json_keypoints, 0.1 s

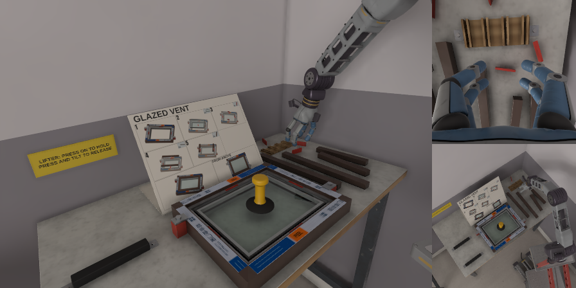R 928 121 68, 25 11 -96, 39 -92 0, 60, tips 19 -38 146, 18 38 146, -18 37 146, -18 -38 146. Base. Camera 107 625 429, 91 -18 -37, -22 -97 -6
{"arm": {"points": [898.2, 108.6, 183.8, 912.2, 158.3, 68.3, 943.4, 84.7, 68.1], "thumb": [18.7, -38.0, 146.2], "index": [18.4, 38.0, 146.2], "middle": [-18.4, 37.5, 146.0], "ring": [-18.4, -38.2, 146.5]}, "base": [0.0, 0.0, 0.000]}

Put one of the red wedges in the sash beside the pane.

{"arm": {"points": [907.9, 114.8, 172.7, 933.6, 162.4, 58.4, 953.3, 84.5, 58.6], "thumb": [18.7, -38.2, 146.2], "index": [18.4, 38.1, 146.2], "middle": [-18.4, 37.8, 146.0], "ring": [-18.4, -38.5, 146.5]}, "base": [0.2, 0.0, 0.000]}
